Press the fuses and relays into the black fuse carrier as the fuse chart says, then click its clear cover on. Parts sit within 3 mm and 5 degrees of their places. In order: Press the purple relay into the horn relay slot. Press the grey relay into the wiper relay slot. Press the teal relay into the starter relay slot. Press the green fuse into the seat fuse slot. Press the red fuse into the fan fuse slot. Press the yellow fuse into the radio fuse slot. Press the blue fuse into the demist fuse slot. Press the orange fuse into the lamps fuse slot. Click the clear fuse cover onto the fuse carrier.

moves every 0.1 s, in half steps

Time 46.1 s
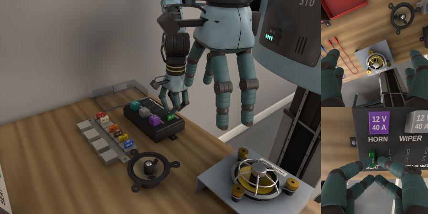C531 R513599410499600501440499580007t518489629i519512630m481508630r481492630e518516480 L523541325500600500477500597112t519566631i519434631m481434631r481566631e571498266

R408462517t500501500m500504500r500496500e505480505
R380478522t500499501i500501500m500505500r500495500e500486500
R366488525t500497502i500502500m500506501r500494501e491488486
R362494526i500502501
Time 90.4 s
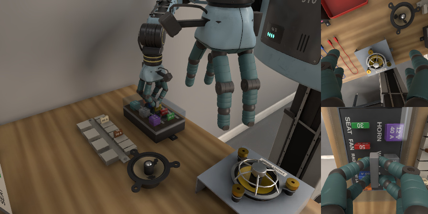C531 R496596417499600499420498439006t519489629i519511631m481511631r481489630e522515485 L523541325500600500477500597112t519566631i519434631m481434631r481566631e570498266

R500492500500500500500
hold
hold
hold
hold
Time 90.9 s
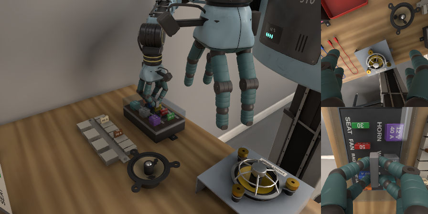C531 R496596417499600499420499439006t519489630i519511631m481511631r481489630e522514485 L523541325500600500477500597112t519566631i519434631m481434631r481566631e571498266

R500496498t500527484i500460469m500461470r500539470
R500498498t500510496i500484493m500484493r500516493
R500500498t500499500i500501500m500501500r500499500
R500502500t500497500i500503500m500503500r500497500
R500504500t500496500i500505500m500505500r500496500
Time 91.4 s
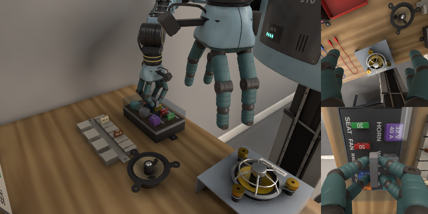C531 R496596417499600499420498439012t519485630i519514631m481514631r481485631e522514485 L523541325500600500477500597112t519566631i519434631m481434631r481566631e571498266

Rt500482500i500519499m500519499r500483499
R502486500t500471500i500526500m500525500r500472499
R502464500t500479501i500521500m500521500r500478500
R502442500t500491500i500512500m500512500r500488500
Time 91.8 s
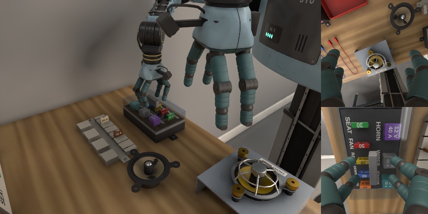C531 R496593417499600499420498439059t519460631i519536631m481536631r481463631e522513485 L523541325500600500477500597112t519566631i519434631m481434631r481566631e571498266

R498428499i500504500m500504500r500497500
R493418497
R489410496
R489412496
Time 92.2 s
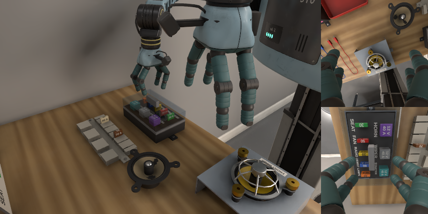C531 R494581417498600499420498439060t519461631i519538631m481538631r481462631e524510487 L523541325500600500477500597112t519566631i519434631m481434631r481566631e571498266

R491420496
R493436497e501472498
R495452497e499478496
R498470499
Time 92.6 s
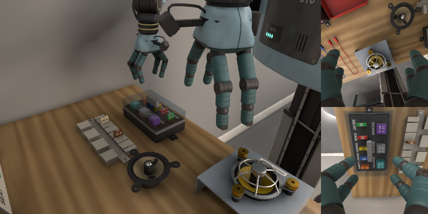C531 R493572417498600499421498439060t519461631i519538631m481538631r481462631e525507487 L523541325500600500477500597112t519566631i519434631m481434631r481566631e571498266

hold
R502492500
hold
hold
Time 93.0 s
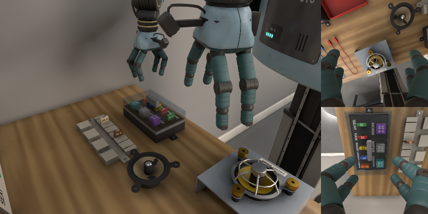C531 R493570416499600499420498439060t519461631i519538631m481538631r481462631e525506486 L523541325500600500477500597112t519566631i519434631m481434631r481566631e571498266

hold
hold
hold
hold
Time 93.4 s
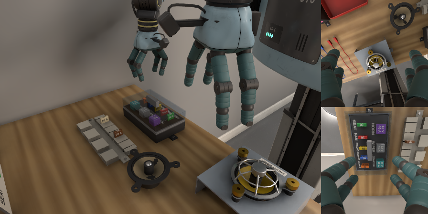C531 R493570416499600499420498439060t519461631i519538631m481538631r481462631e525506486 L523541325500600500477500597112t519566631i519434631m481434631r481566631e571498266

hold
hold
hold
hold
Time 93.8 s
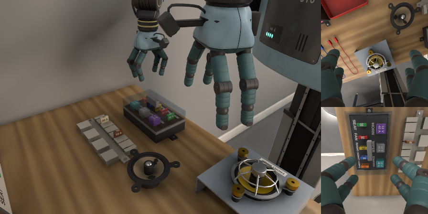C531 R493570416499600499420498439060t519461631i519538631m481538631r481462631e525506486 L523541325500600500477500597112t519566631i519434631m481434631r481566631e571498266

done
